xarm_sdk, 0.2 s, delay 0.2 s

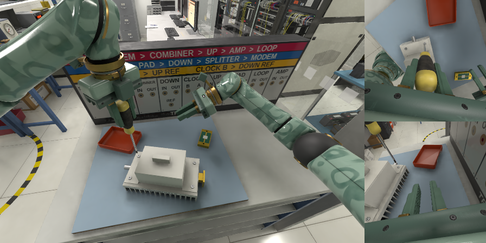R 569 -53 129, -8 88 -46, 100 10 0, 20. L 454 99 237, 0 0 -100, 73 -68 0, 29. Base. Head -7 44. Camera 162 -10 492, 71 -9 -70, -12 -99 0
right.set_servo_cartesian([568.8, -53.3, 128.6, 179.7, -62.4, 95.8])
right.set_gripper_position(152)
left.set_servo_cartesian([454.0, 98.8, 236.9, -179.7, 0.0, 46.9])
left.set_gripper_position(223)
base.move(0.0, 0.0, 0.0)
head.move(-7.1, 44.1)

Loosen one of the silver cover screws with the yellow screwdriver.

right.set_servo_cartesian([568.7, -53.3, 128.6, 179.7, -62.4, 95.8])
left.set_servo_cartesian([453.6, 98.9, 233.6, -179.7, 0.0, 46.6])
left.set_gripper_position(0)
base.move(0.1, -0.1, 0.0)
